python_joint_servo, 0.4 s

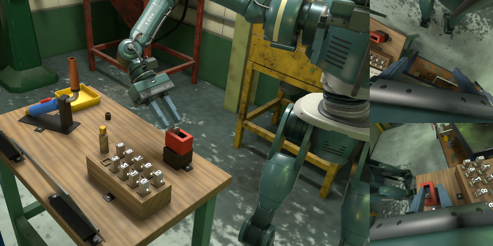R joints 28 103 -59 102 -22 59 -108, 332 -393 134, 21 76 -62, 96 -27 0, 31. L joints 118 9 -77 103 -58 99 -80, 287 -34 368, 0 0 -100, 0 100 0, 110. Torso joints 374. Base. Camera 1014 -17 630, -75 -37 -54, -48 88 6
right.servo_j([0.481, 1.804, -1.034, 1.785, -0.380, 1.023, -1.890])
right.gripper.move(0.031)
left.servo_j([2.063, 0.160, -1.344, 1.802, -1.021, 1.728, -1.397])
left.gripper.move(0.110)
torso.move(0.374)
base.move(0.000, 0.000, 0.000)

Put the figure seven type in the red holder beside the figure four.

right.servo_j([0.376, 1.761, -0.709, 1.862, -0.856, 1.027, -1.401])
